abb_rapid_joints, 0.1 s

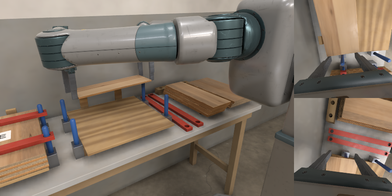R joints 88 -7 -88 59 -94 93 -29, 664 129 187, 0 -4 -100, -100 -8 0, 96. L joints 85 63 -83 79 -94 93 -69, 629 551 186, -1 2 -100, -100 -8 1, 97. Torso joints 682. Base. Camera -303 685 524, 80 -46 -39, -51 -86 -2
T_ROB_R: MoveAbsJ [88.3,-6.7,-88.1,59.3,-93.7,92.9,-28.7], vmax, fine, tool0;
T_ROB_R: g_MoveTo 96.0;
T_ROB_L: MoveAbsJ [84.5,62.6,-82.7,79.0,-94.1,92.9,-69.2], vmax, fine, tool0;
T_ROB_L: g_MoveTo 97.1;
Set_torso [681.5];
Set_base [0.0,0.0,0.0];

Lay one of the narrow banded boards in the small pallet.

T_ROB_R: MoveAbsJ [88.1,-12.1,-87.3,53.7,-93.3,91.2,-25.4], vmax, fine, tool0;
T_ROB_R: g_MoveTo 95.5;
T_ROB_L: MoveAbsJ [84.7,60.9,-82.1,70.9,-93.8,91.9,-79.1], vmax, fine, tool0;
T_ROB_L: g_MoveTo 96.4;
Set_base [0.0,-0.1,0.0];
